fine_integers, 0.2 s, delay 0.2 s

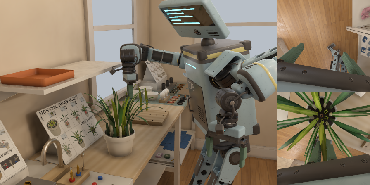R 423 -49 315, -3 0 -100, 17 -99 -1, 15. L 137 524 227, -1 2 -100, 63 -78 -2, 110. Base. Camera 517 1375 686, -9 -97 -24, -99 10 -2
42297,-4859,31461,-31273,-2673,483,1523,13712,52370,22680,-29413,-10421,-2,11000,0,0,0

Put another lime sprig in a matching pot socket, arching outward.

42265,-4909,30898,-31247,-2674,507,842,13713,52362,22696,-29412,-10421,-7,11000,3,-4,-1
